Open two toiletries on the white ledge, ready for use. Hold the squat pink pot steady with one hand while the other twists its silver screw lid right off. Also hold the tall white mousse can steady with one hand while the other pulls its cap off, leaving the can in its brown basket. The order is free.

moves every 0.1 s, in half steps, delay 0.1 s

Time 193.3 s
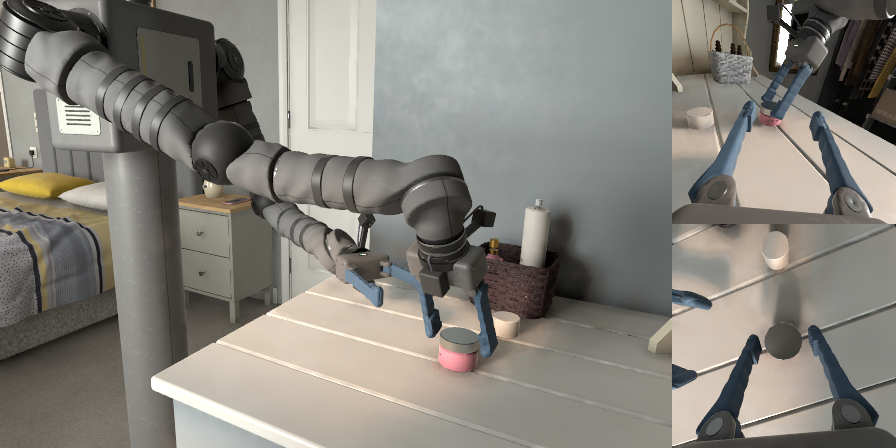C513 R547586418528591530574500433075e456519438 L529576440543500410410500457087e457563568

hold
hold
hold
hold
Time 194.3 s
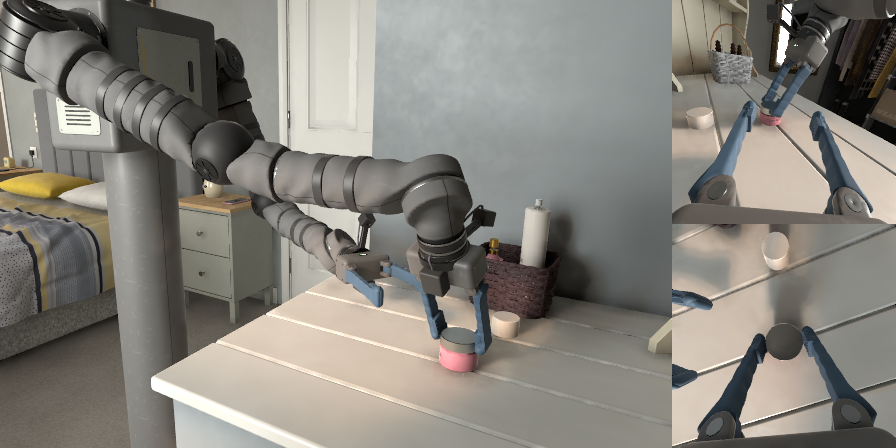C513 R547585418527591530575500434056e456518438 L529576440543500410410500457087e457563568

R473440514500490500500 L507500481
R463436517500488500500 L514500471
R458440518501490503500 L517500461502502501500
R460450515501490503500 L516500463
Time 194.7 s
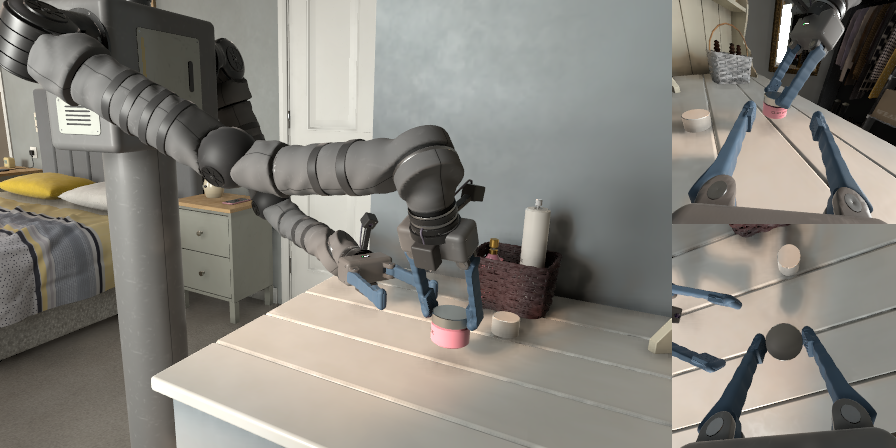C513 R542575420527591532579499438056e456522448 L531576436543500410410500457087e458562564

R466460512501492503500 L514500471
R479474508 L506500483
R490486505
hold
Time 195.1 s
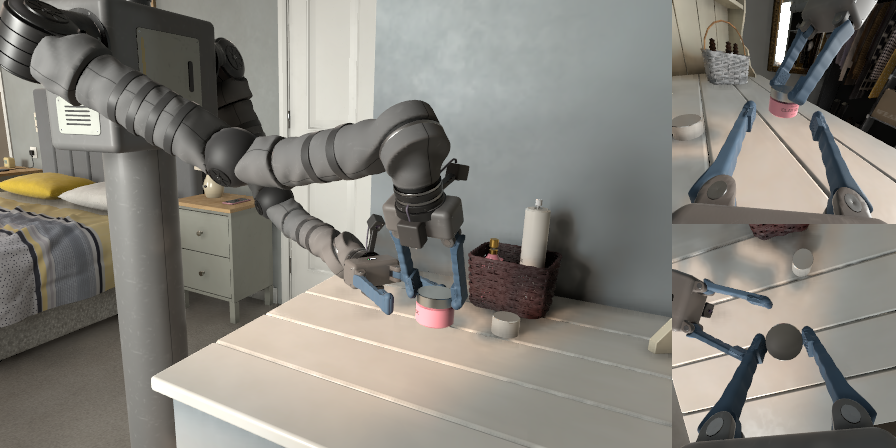C513 R538570422525591533581499441056e457522452 L533576432542500409409500458087e460561560

hold
L500500500
hold
L505502489498500499497
L515502469
L523502448498500499493
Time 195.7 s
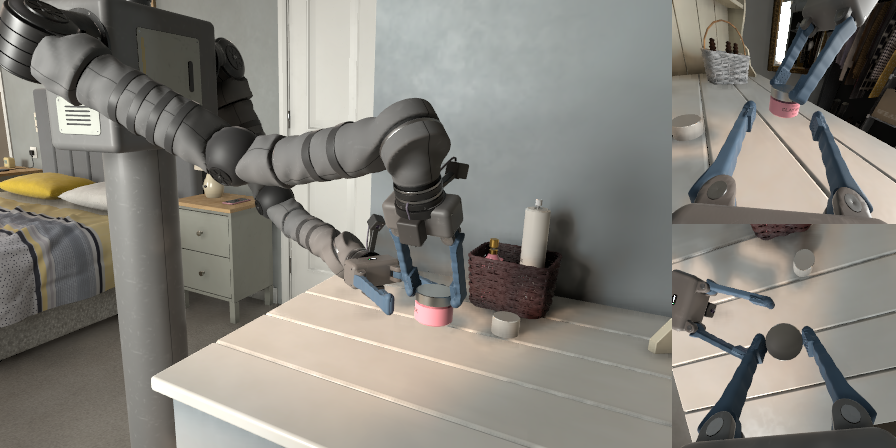C513 R538570422524591533581500441056e457521453 L533576432542501409409500458087e460560560

L531500432e519474417
L529500435500498500497e518472422
L524500451e517476440
L514500471e508484465
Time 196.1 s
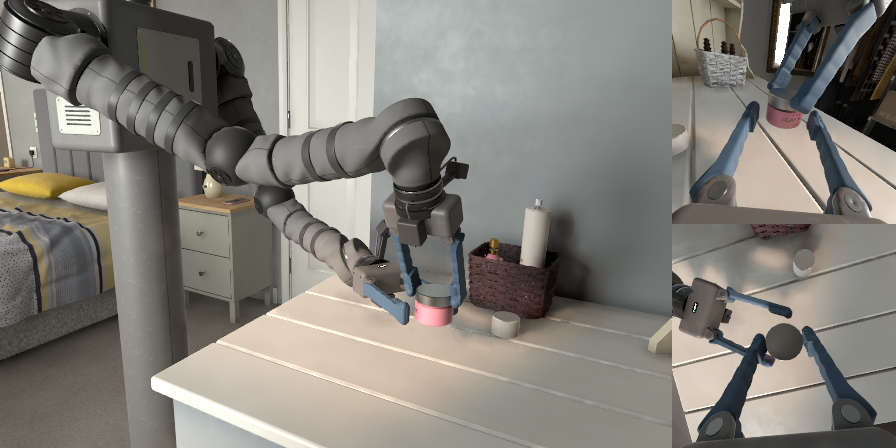C513 R538570422524591533581500441056e457521453 L537576422542499409409500458077e462557547

Le503492483
hold
hold
L500500500500500500468
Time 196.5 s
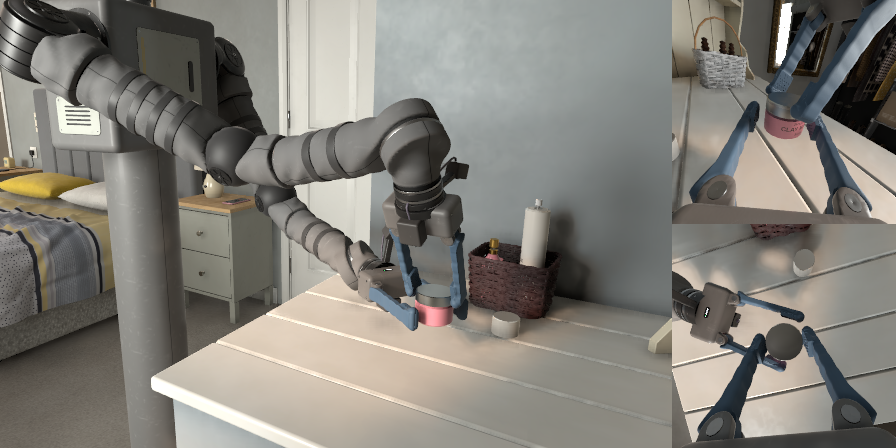C513 R538570422524591533581500441056e457521453 L539576418543499410410500457077e463555543

hold
hold
hold
hold
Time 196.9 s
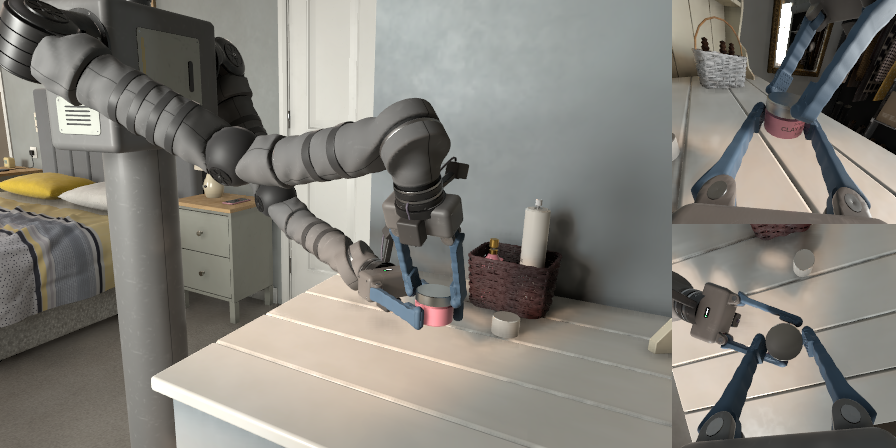C513 R538570422524591533581500441056e457521453 L539576418543499410410500457053e463555543

hold
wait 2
R500500500487498509500
R500500500474498519500
R498498499464498527500
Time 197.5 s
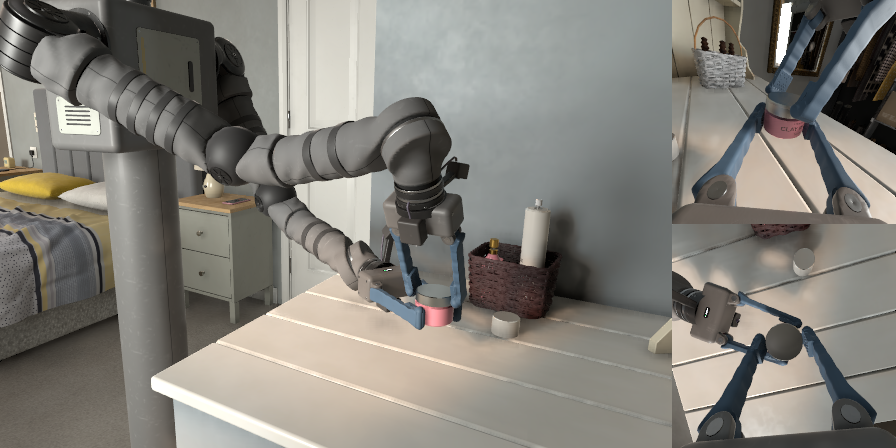C513 R538570422521594528581500441056e458520453 L539576418543499410410500457053e463555543

R499498497461500528500
R499498497461500528500
R499498497463500524500
R499498497473500516500
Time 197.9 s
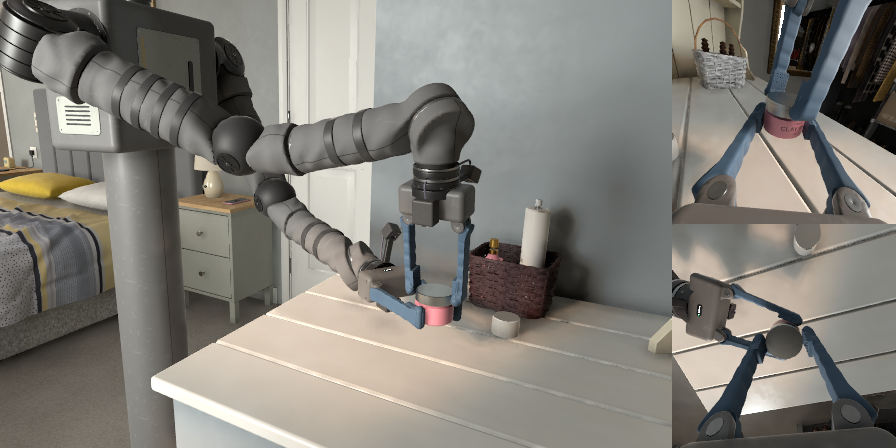C513 R537570422504600507581501442056e460515454 L539576418543499410410500457053e463555542

R499498497484500507500
hold
R500500500498500499490
hold
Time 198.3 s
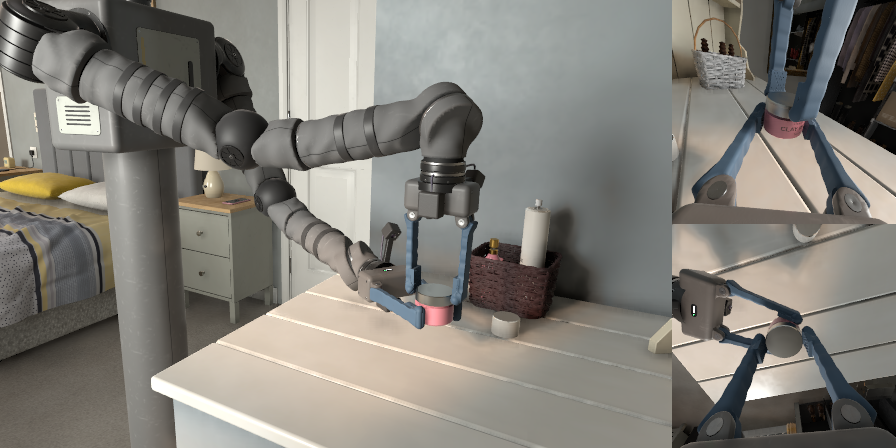C513 R537570422501600500581500442056e461515454 L539576418543499410410500457053e463555542

hold
hold
hold
hold
R501498498498498499500
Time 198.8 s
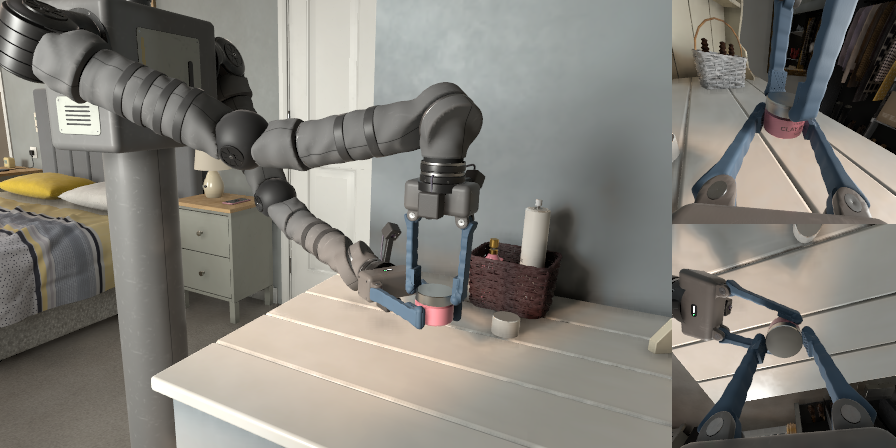C513 R537570422501600501581500442056e461515454 L539576418543499410410500457053e463555543

R500498500498484499500
R500498500498464499500e497504486
R500500500498436499500
R500500500498412499500
R500500500498390499500
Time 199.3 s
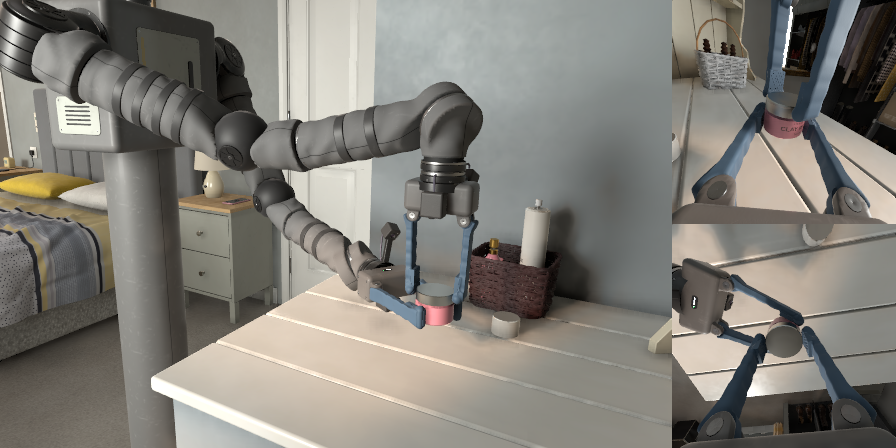C513 R537570422500600500592500460056e460516452 L539576418544499410410500456053e462556542

R501498498498376499500
R501498498498368499500
R501498498500366500500
R503498499500366500500
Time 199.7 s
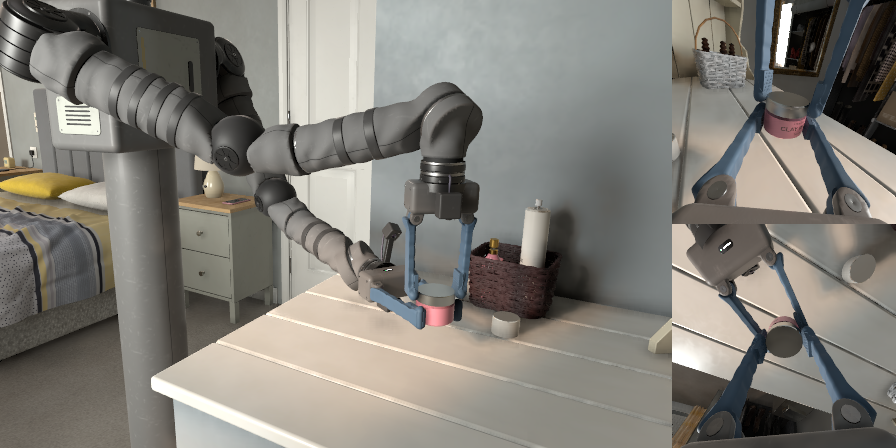C513 R537570422500600500598500519056e459517450 L539576418543499410410500457053e463555542

R503498499500366500500
R503498499498366499500e493504470
R502498501498366499500
R502498501498364499500
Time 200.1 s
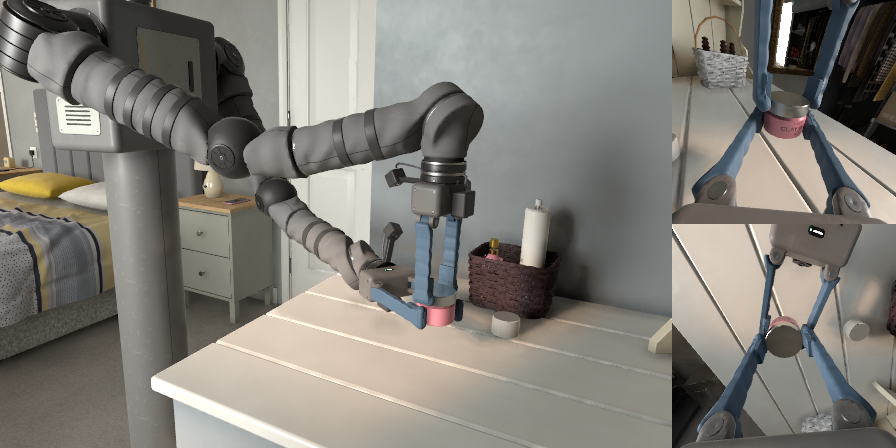C513 R537569422500600500557500582056e458517446 L539576418543500410410500457053e464555543

R502498501500364500500
R502498501500364500500
R502498501500366500500
R502498501498366499500
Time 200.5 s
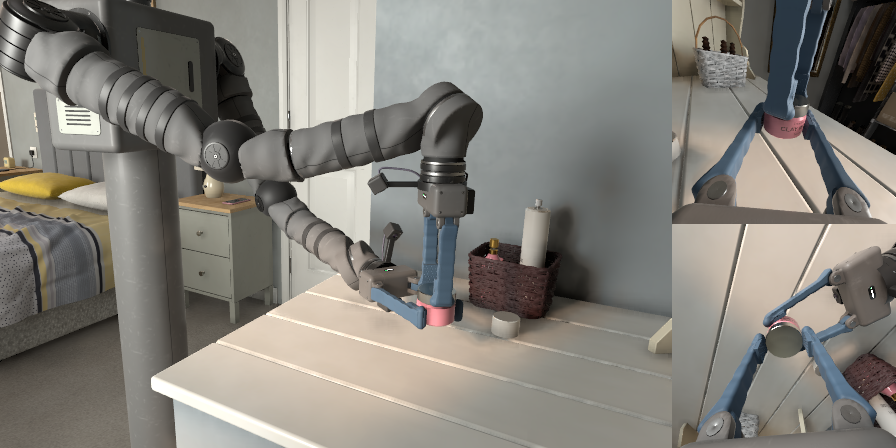C513 R537569422500600500474500597056e457518441 L539576419543500410410499457053e463555543

R502496501498366499500
R502498501498364499500
R502498501500364500500
R501498503500364500500
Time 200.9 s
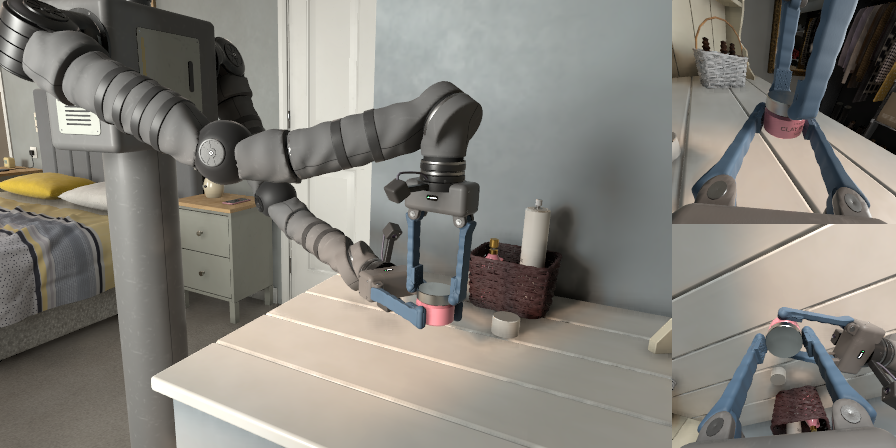C513 R537569422500600500420500560056e456518438 L539576419543499410410500457053e463555543

R501498503500366500500
R502498504500366500500
R502498504500366500500
R501498503500364500500
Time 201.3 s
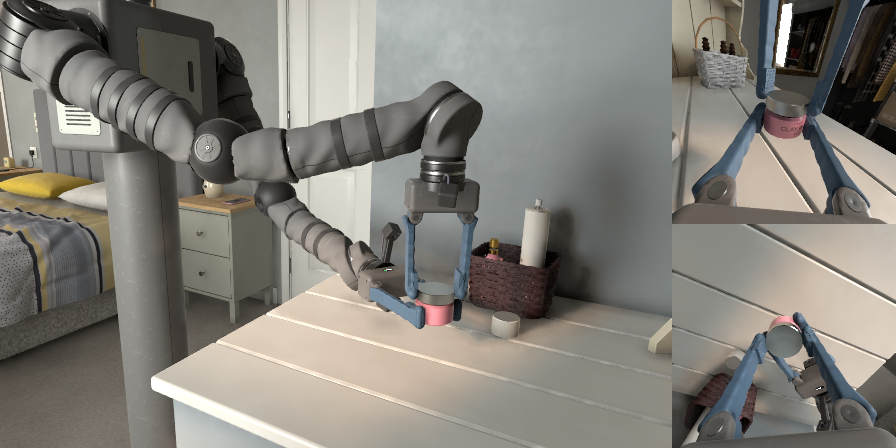C513 R537569422500600500401500487056e456517434 L539576419543499410410500457053e463555543

R501498503500364500500
R499498502500364500500
R501498503500368500500
R499498502500380500500
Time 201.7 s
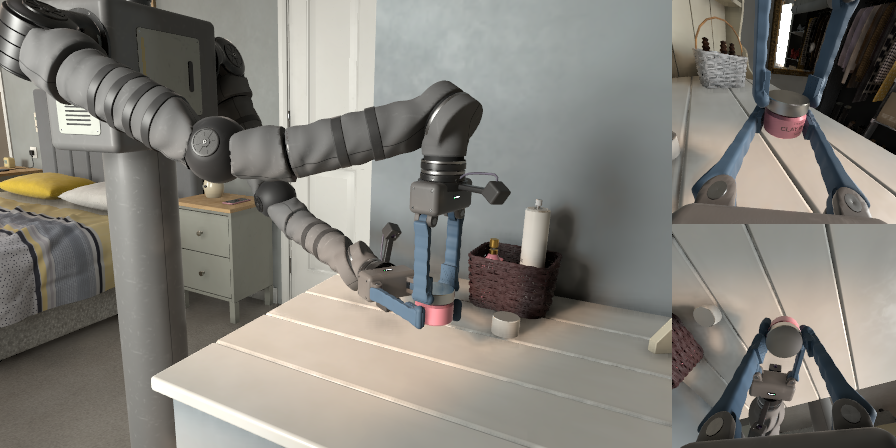C513 R537569422501600500438500422056e455517431 L539576419543499410410499457053e463556543

R500498500500400500500
R500494500500434500500
R500488500500466500500
hold
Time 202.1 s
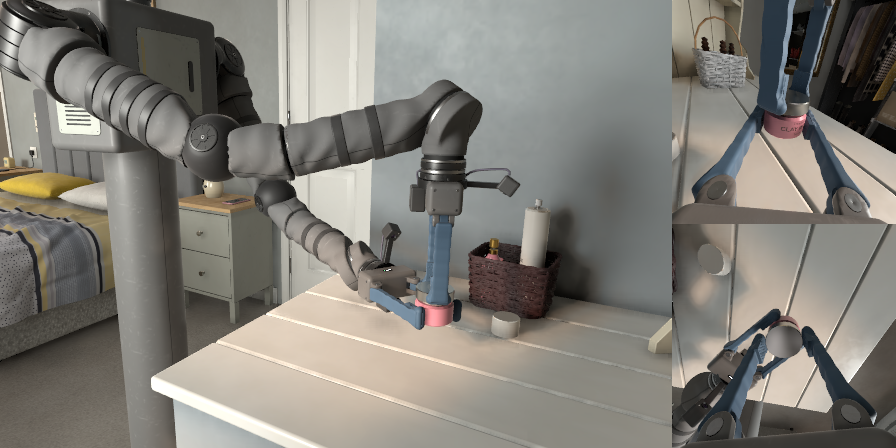C513 R537569422501600500494500400056e455516430 L539576419543499410410500457053e463555543

hold
hold
hold
R498486499
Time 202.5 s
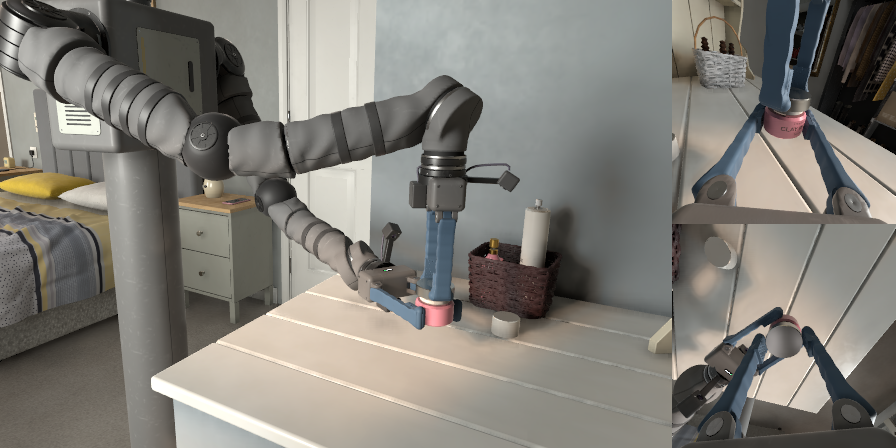C513 R537567422501600500499500400056e455515429 L539576418543499410410500457053e463555543

R491474499
R459474491
R422490482e445572470 L501500498
R398522474e419586445 L510506495506500501500
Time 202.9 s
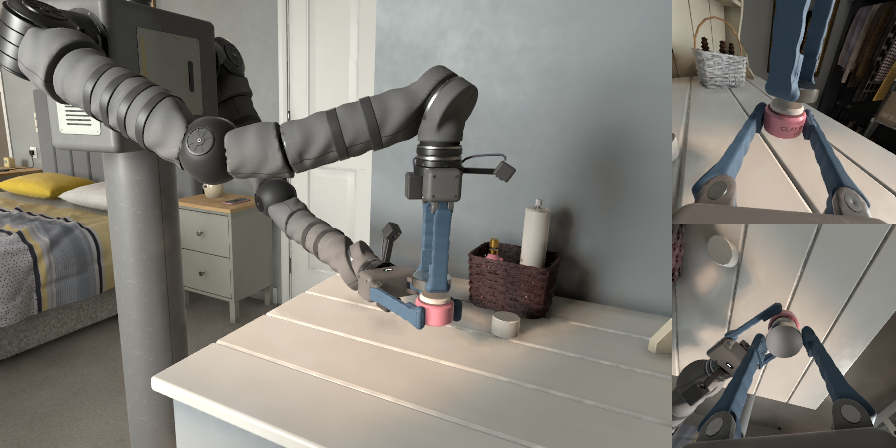C513 R534564422501600500499500400056e454517429 L539576419543499410410500457053e463555543

R394550474e406574424 L522514491511500505500
R405578478e409564434 L535528486516500508500
R418594484 L540540485520500510500
R439602488 L539548487521500511500
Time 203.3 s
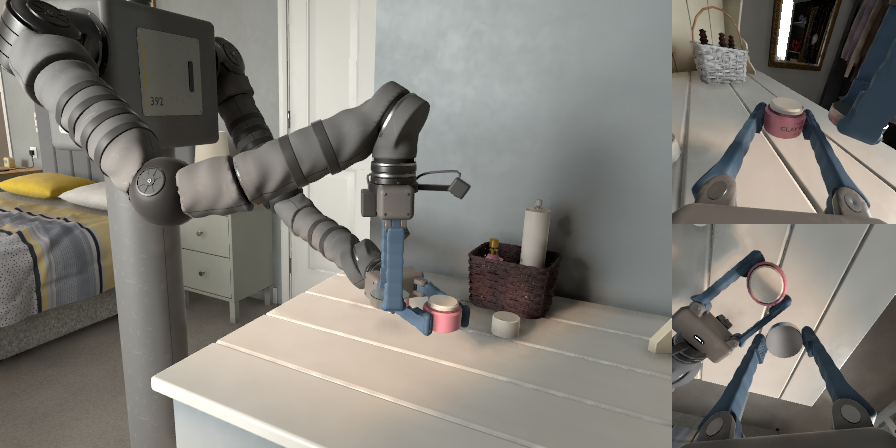C513 R516574417501600500499500400056e436533417 L543580416542507410409500457053e469551541

R459600491 L534550488522500509500
R475588494 L523548493521500508500
R486572496 L515544495516500508508
R494552499 L508534498511500505500
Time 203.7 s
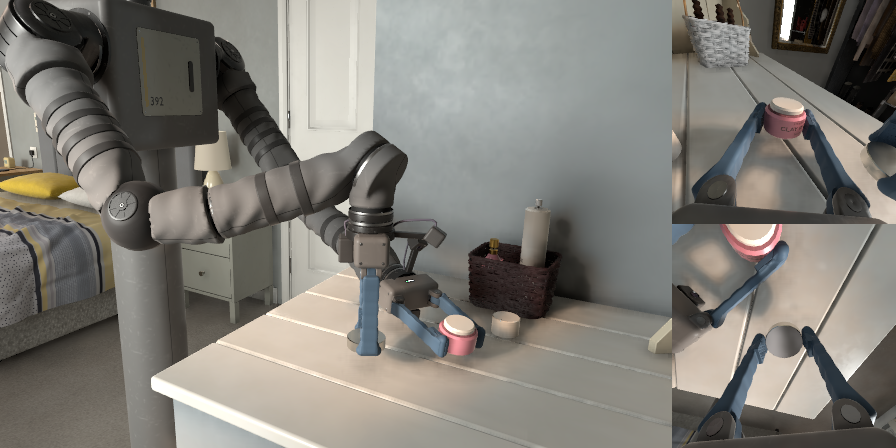C513 R511588416500600500499500400056e430539417 L547587415542518411409500458053e475546538

R497536501 L504528500
R500522500 L500520500
R500514500500500500520 L498512499502500501523
L498506499
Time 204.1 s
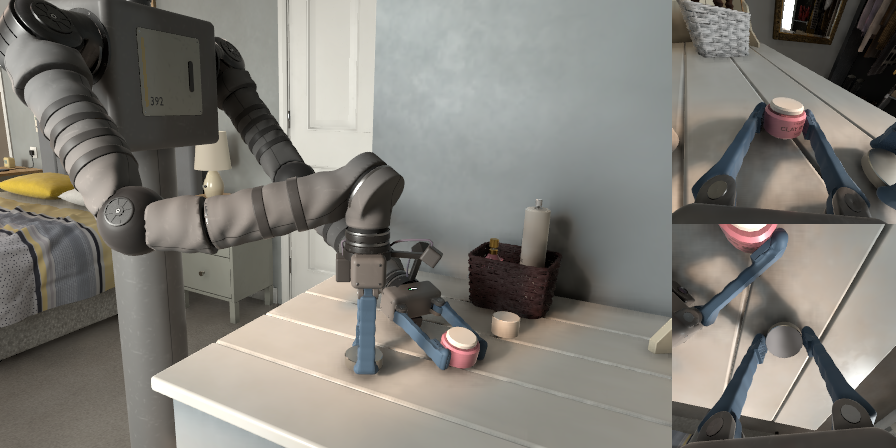C513 R511594416500600500499500400056e428541418 L548591415541522412409500458059e476544535

hold
hold
hold
hold
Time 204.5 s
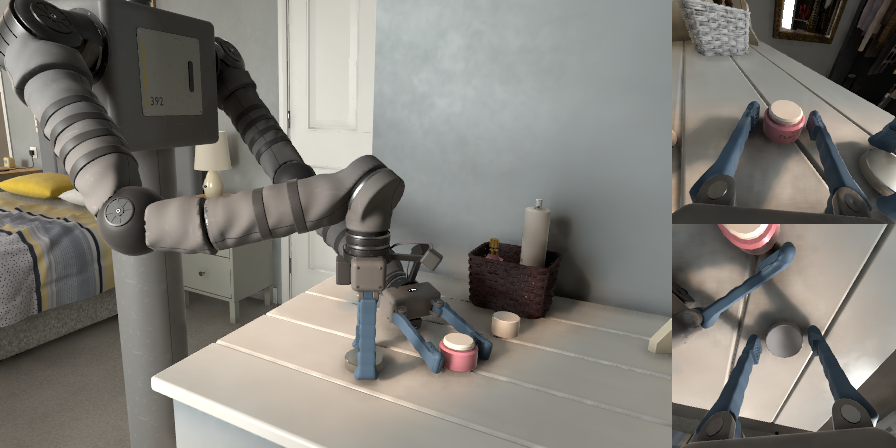C513 R511594416500600500499500400076e428541418 L548592415541523412409500458076e476544534

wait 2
R497478501497500493504 L495490516500500500504
R497454501496500488507 L489476533500500500507
R491420504493500477500e461516483 L478458554
R487400506492500471511e454518479 L467444567500500500511
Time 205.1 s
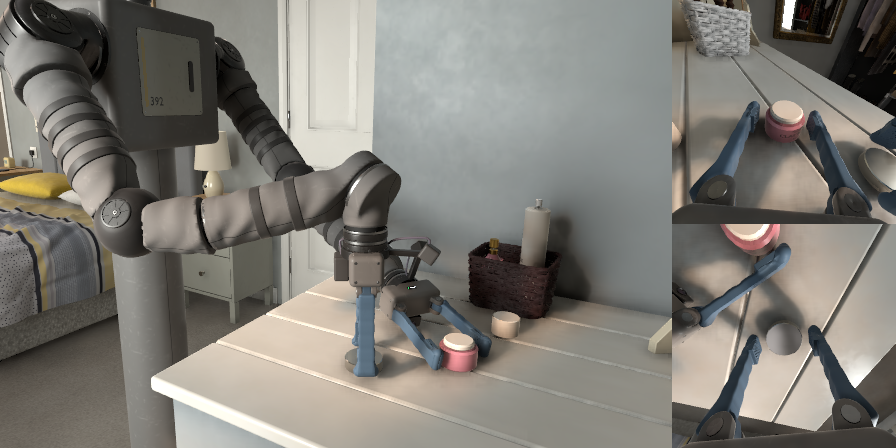C513 R510591416503600499499499400076e426542417 L548590417542523412410500457076e477545539

R482394505490500468500e451516476 L462438568
R482400505490500470503e458510476 L465438563497502501503
R488416504493500474500 L471446550
R493434503494500480500 L481454538
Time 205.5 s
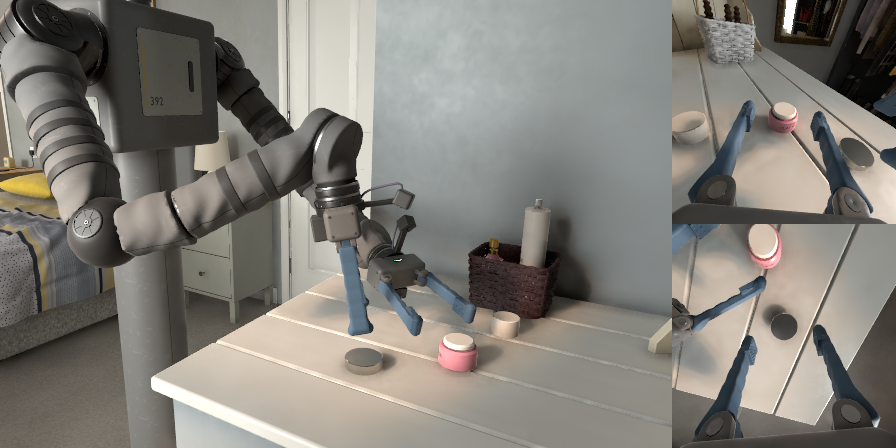C513 R508573417522597493498493400090e417545412 L542580429542523412410500457090e486545563

R497460501496500488500 L489468521500502500500
hold
hold
L499500502
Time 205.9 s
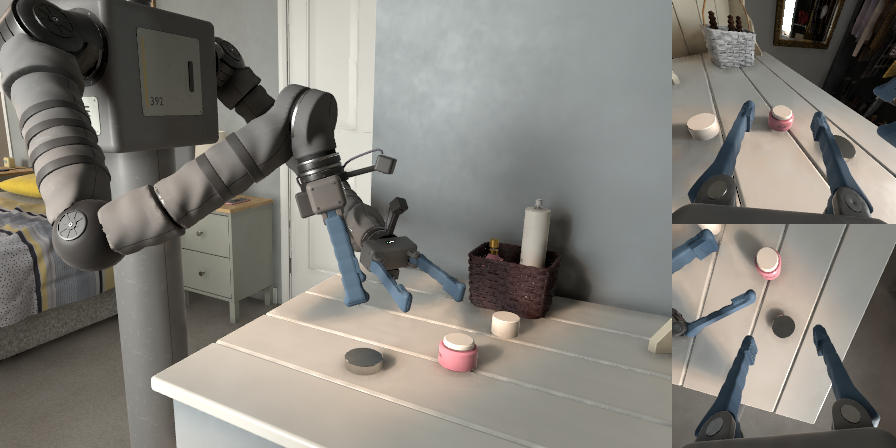C513 R507567417529595491497491400090e416544411 L540575432541523412410500457090e488543568

hold
R500500500
hold
hold
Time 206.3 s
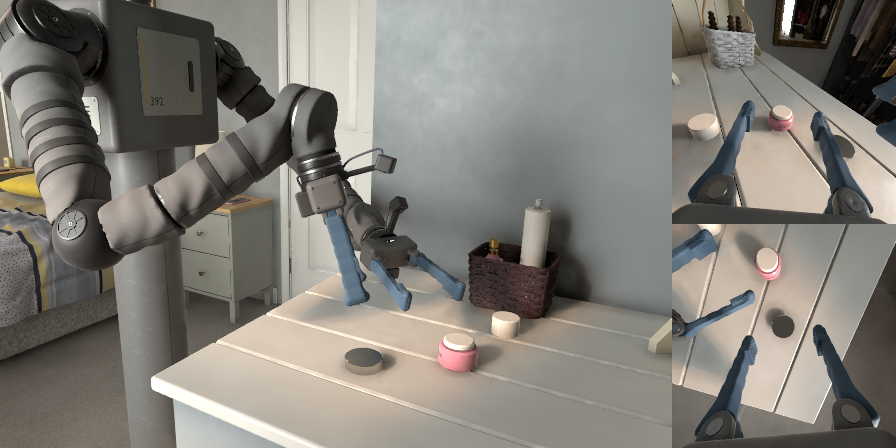C513 R507566417529595491497491400090e416544411 L540575433541523412409500458090e489542568

hold
hold
hold
hold
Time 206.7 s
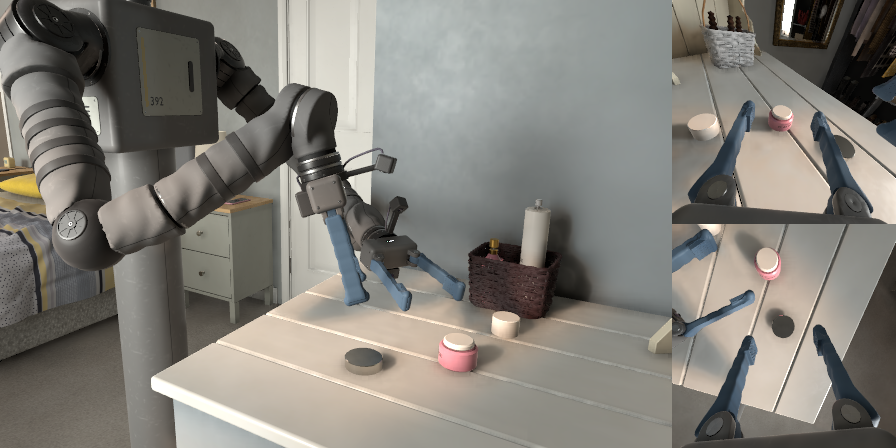C513 R507566417529595491497491400090e416544411 L540575433541523412409500458090e489542568

hold
hold
hold
hold
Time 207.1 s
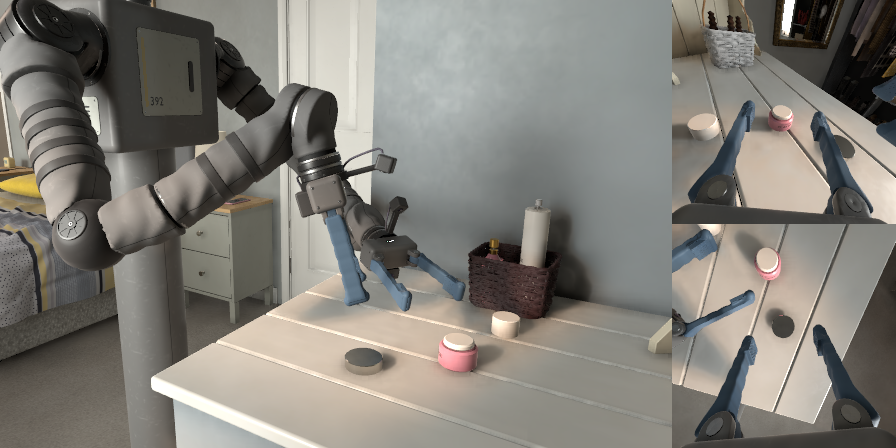C513 R507566417529595491497491400090e416544411 L540575433541523412409500458090e489542568

done
